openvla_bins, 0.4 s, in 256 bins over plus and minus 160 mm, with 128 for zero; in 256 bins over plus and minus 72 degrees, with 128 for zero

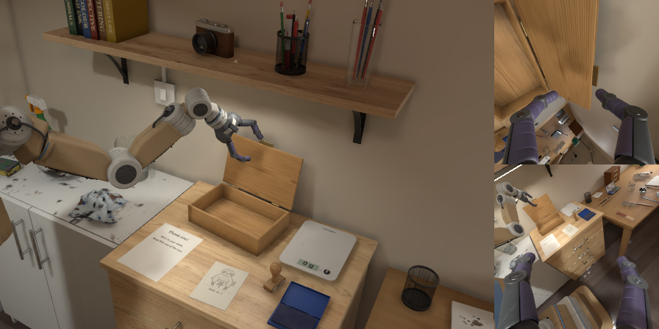R -427 180 686, 65 23 72, 36 75 -56, 126, tips 0 -74 146, 0 74 147. L 17 -53 1354, 64 47 61, 49 -86 16, 59, tips 0 38 146, 0 -38 146. Camera 889, 3 -86 -51

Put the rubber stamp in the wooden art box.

128 128 128 128 128 128 255 128 128 128 128 128 128 117 173 77 129 137 136 121 128 128 128 128 128 128
